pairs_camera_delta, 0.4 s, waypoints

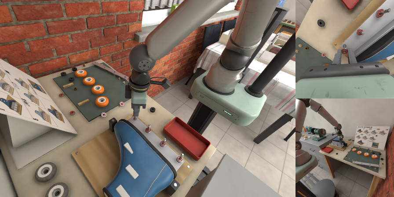R -46 46 560, -14 71 69, 9 70 -71, 20. Base. Camera 526, 14 -71 -69

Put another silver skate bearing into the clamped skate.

position x=-1 y=+4 z=+4 rotation rx=+1.9 ry=-9.8 rz=-9.3 grip=-20 | base forward=+0 left=+0 turn_left=+0.0
